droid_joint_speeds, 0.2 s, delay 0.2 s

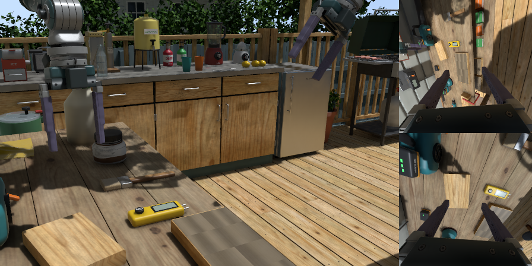R joints -1 44 -18 87 41 -68 0, 284 -336 202, 14 0 -99, -19 98 -3, 80. L joints 38 47 -49 84 91 -72 19, 343 154 328, -2 -58 -82, -1 82 -58, 80. Torso joints 960. Camera 1005 -446 431, -85 43 -29, 45 89 1

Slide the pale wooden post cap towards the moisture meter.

[-0.17, 0.13, 0.17, -0.32, 0.56, 0.42, -0.66, 0.00, -0.33, -0.28, 0.12, -0.23, 0.31, 0.20, -0.50, 0.00, 0.000]
